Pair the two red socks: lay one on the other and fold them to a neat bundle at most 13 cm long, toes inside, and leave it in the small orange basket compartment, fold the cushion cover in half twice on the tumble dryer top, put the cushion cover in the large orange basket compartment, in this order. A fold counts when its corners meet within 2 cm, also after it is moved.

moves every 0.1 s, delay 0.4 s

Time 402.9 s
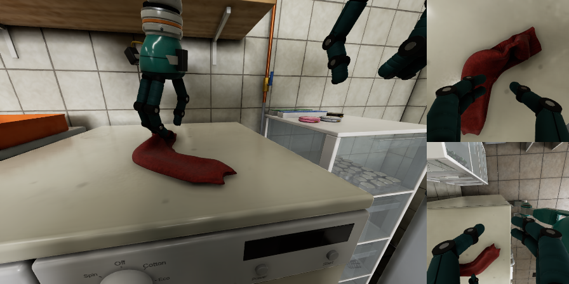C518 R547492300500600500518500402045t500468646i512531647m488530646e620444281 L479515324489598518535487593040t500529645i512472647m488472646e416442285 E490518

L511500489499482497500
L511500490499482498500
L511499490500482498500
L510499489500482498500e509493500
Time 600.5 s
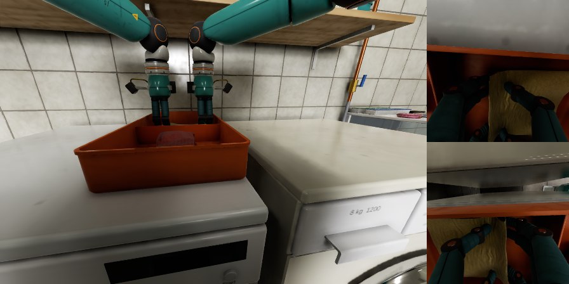C518 R492524361499600505517505402027t500478646i512521647m488521647e553457313 L464525356499600506482494598026t500523645i512479646m488479646e424453291 E490518

R500491500t500507498i500495499m500495499 L500491499
R499486500t500500501i500499500m500499500e500490498 L499487499
R499483499501500500500t500497501i500501501m500501501e501487498 L500483499501500500500
R500480498503500500500 L500481498502500500500
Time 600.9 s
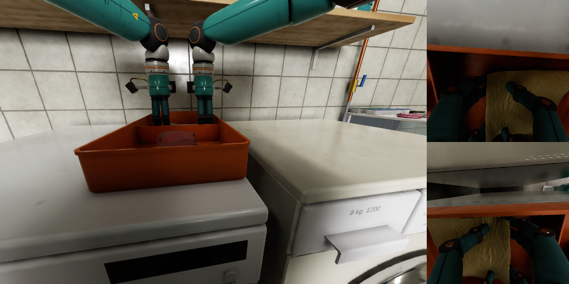C518 R492524361499600505517505402026t500478645i512521646m488521646e553457313 L464524356499600506482494598027t500522645i512479646m488478647e425453290 E490518

R500479496505500501500 L500478495505500501500
R500477492508500501500 L500477491508500502500
R500476487511500502500 L500476487511500502500
R500475483514500503500 L500476483514500503500
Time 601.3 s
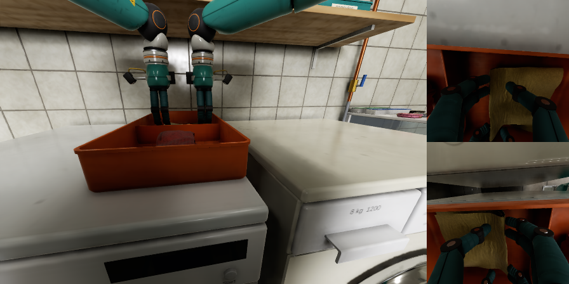C518 R492516361499600508517508402025t500478645i512520647m488520647e554452313 L464516356499600507482493598026t500522646i512479646m488479647e423448289 E490518

R501476481516500503500e524475491 L500477480516500503500
R501477480517500503500 L501477479516500503500e482472479
R501479480516500502500 L501478479515500503500e486473479
R501480481515500502500 L501480481514500502500
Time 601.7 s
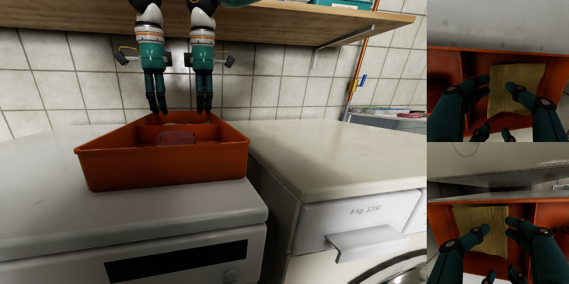C518 R492505356496597524517524404026t500478645i512521647m488520647e563443311 L464506351495597524483476595026t500522646i512479646m488479647e415438283 E490518

R501485485511500502500 L501486484511500502500
R500488490508500501500 L501488489508500501500
R500494495505500501500 L500494494504500501500
R500498498
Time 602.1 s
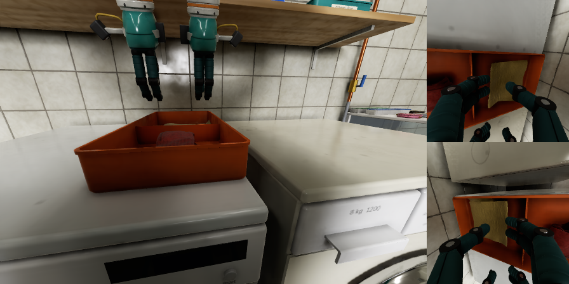C518 R492496348492588547515548413026t500478645i512521647m488520647e570434307 L464496343492588547485453587026t500522646i512479646m488479647e408427275 E490518

L500501500500500500500
hold
hold
hold
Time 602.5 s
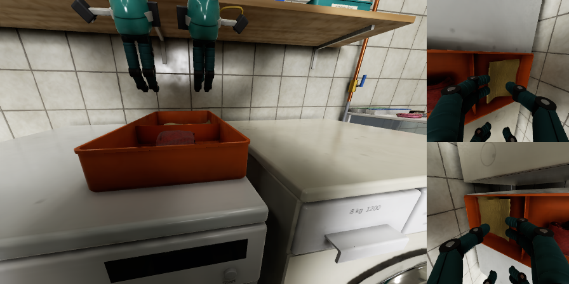C518 R492492345490583554514555418026t500478645i512521647m488520647e572431305 L464492340491584554485446583026t500522646i512479646m488479647e406424272 E490518

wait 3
R500503502498500499500t500495500i500505500m500506500 L500503502498500500500t500505500i500495500m500495500
R500507505495500499500 L500506505495500499500
R500512510491500498500 L500512510491500498500
R500517513487500498500m500502500 L501516515488500498500
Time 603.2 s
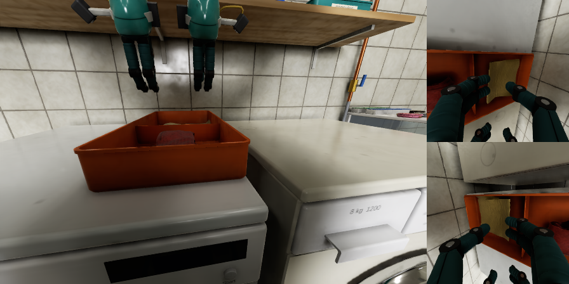C518 R492492345490584554515555418026t500478645i512521647m488520647e572431305 L464492340491584554485446583026t500522646i512479646m488479647e406425272 E490518

R500520516485500498500 L500519518486500498500
R500522517484500497500 L499521519485500497500
R500523516485500497500 L499523518485500497500
R500524514486500498500 L500524516486500497500
